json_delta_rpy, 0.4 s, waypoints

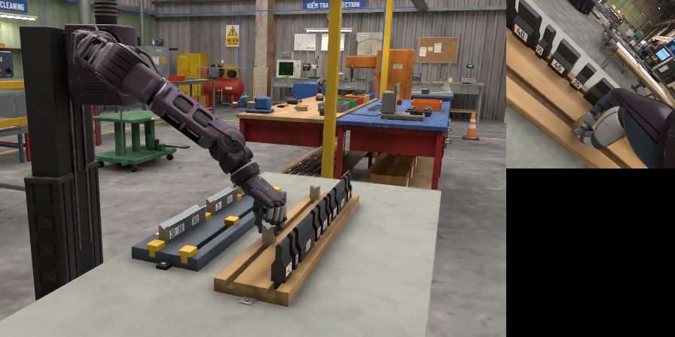R 564 -423 56, -1 0 -100, 96 -28 -1, 11, tips 13 22 104, 13 55 105, 6 36 57, -8 34 51, -18 33 46. Base. Camera 626 -1378 404, -10 97 -22, 99 11 2

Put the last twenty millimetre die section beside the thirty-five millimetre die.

{"arm": {"position": {"x": -1.2, "y": -0.3, "z": 21.4}, "rotation": {"roll": 0.1, "pitch": -0.5, "yaw": -0.1}, "grip": 0.00, "thumb": {"thumb_x": 0.8, "thumb_y": 13.9, "thumb_z": -3.8}, "index": {"index_x": 2.2, "index_y": -16.1, "index_z": -5.5}, "middle": {"middle_x": 0.0, "middle_y": 0.0, "middle_z": -3.6}, "ring": {"ring_x": 0.0, "ring_y": 0.0, "ring_z": -2.6}, "little": {"little_x": -0.1, "little_y": 1.1, "little_z": -2.6}}, "base": {"forward": 0.0, "left": -0.2, "turn_left": 0.0}}
